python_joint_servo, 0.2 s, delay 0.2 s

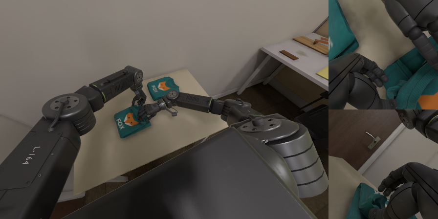R joints 30 44 -57 91 136 -51 -98, 417 -56 56, -2 68 -74, -2 74 68, 30, tips 13 18 105, 18 60 105, 4 61 105, -11 61 102, -23 62 92. L joints 78 -11 -103 42 90 -75 -30, 534 -55 56, -5 62 -79, -7 78 62, 30, tips 12 -18 104, 17 -61 105, 4 -60 105, -10 -61 102, -24 -63 92. Torso joints 693. Base. Camera 117 -33 599, 48 -24 -84, -44 -90 0
right.servo_j([0.524, 0.766, -0.996, 1.592, 2.382, -0.897, -1.711])
right.gripper.move(0.030)
right.move_thumb(0.013, 0.018, 0.105)
right.move_index(0.018, 0.060, 0.105)
right.move_middle(0.004, 0.061, 0.105)
right.move_ring(-0.011, 0.061, 0.102)
right.move_little(-0.023, 0.062, 0.092)
left.servo_j([1.368, -0.186, -1.805, 0.740, 1.563, -1.307, -0.527])
left.gripper.move(0.030)
left.move_thumb(0.012, -0.018, 0.104)
left.move_index(0.017, -0.061, 0.105)
left.move_middle(0.004, -0.060, 0.105)
left.move_ring(-0.010, -0.061, 0.102)
left.move_little(-0.024, -0.063, 0.092)
torso.move(0.693)
base.move(0.000, 0.000, 0.000)

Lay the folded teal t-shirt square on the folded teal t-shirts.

right.servo_j([0.583, 0.845, -1.026, 1.685, 2.317, -0.861, -1.590])
right.move_index(0.017, 0.061, 0.106)
right.move_ring(-0.010, 0.061, 0.102)
right.move_little(-0.024, 0.063, 0.092)
left.servo_j([1.390, -0.088, -1.742, 0.899, 1.576, -1.232, -0.488])
left.move_little(-0.023, -0.063, 0.092)
